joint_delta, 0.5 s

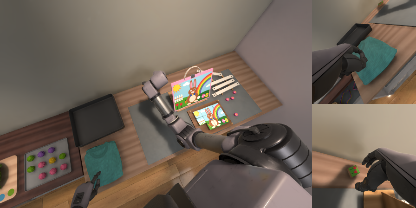R joints 13 -5 98 -27 -82 36, 526 -303 145, -1 1 -100, 78 -63 -1, 60, tips 15 9 124, 24 84 125, 5 84 125, -11 40 66, -27 38 59. L joints -50 51 133 30 -37 3, 259 329 94, -1 0 -100, -85 53 1, 0, tips 33 -78 94, 26 -110 122, 5 -40 64, -11 -37 58, -27 -36 54. Torso joints 600. Base. Head -39 69. Camera 203 -36 828, 28 -23 -93, -63 -77 0

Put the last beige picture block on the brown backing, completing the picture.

R606519184381516906500t500500500i500500500m500500500r500500500l500500500 L499503500500501502500t500499499i500501500m500500500r500500501l500500500 B500500500
